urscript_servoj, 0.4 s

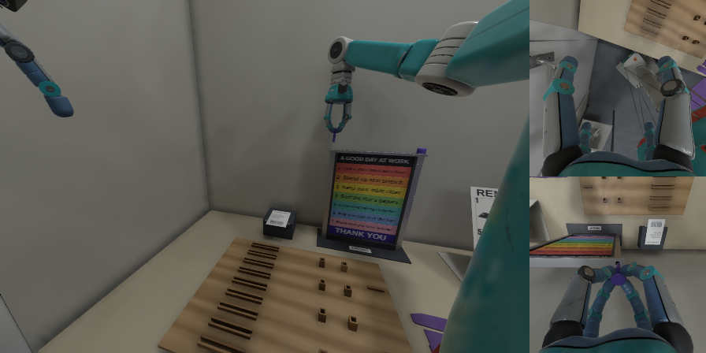R joints 46 83 -20 59 78 -110 1, 407 -670 424, -1 2 -100, 95 -30 -2, 15, tips 0 -14 123, 15 0 123, 0 15 122, -14 0 123. L joints 101 27 -67 86 -77 99 -9, 419 6 465, 0 0 -100, 0 -100 0, 126, tips 0 73 123, 73 0 123, 0 -73 123, -73 0 123. Torso joints 593. Base. Head -46 17. Camera 142 -67 453, 66 -68 -30, -72 -70 0
servoj([0.8073, 1.4459, -0.3548, 1.0222, 1.3678, -1.9277, 0.0240]) # right
rq_move(224) # right
set_thumb([0.000, -0.014, 0.123]) # right
set_index([0.015, 0.000, 0.123]) # right
set_middle([0.000, 0.015, 0.122]) # right
set_ring([-0.014, 0.000, 0.123]) # right
servoj([1.7609, 0.4766, -1.1615, 1.4945, -1.3497, 1.7237, -0.1590]) # left
rq_move(0) # left
set_thumb([0.000, 0.073, 0.123]) # left
set_index([0.073, 0.000, 0.123]) # left
set_middle([0.000, -0.073, 0.123]) # left
set_ring([-0.073, 0.000, 0.123]) # left
set_torso([0.593])
set_base([0.000, 0.000, 0.0000])
set_head([-0.8001, 0.3019])

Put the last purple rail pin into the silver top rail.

servoj([0.8397, 1.4331, -0.4382, 0.9565, 1.3677, -1.8664, -0.0182]) # right
rq_move(254) # right
set_thumb([0.000, 0.000, 0.115]) # right
set_index([-0.005, -0.001, 0.111]) # right
set_middle([0.000, -0.003, 0.112]) # right
set_ring([0.005, -0.001, 0.112]) # right
servoj([1.7585, 0.4762, -1.1627, 1.4947, -1.3507, 1.7225, -0.1595]) # left
set_torso([0.595])
set_base([0.000, 0.000, 0.0002])
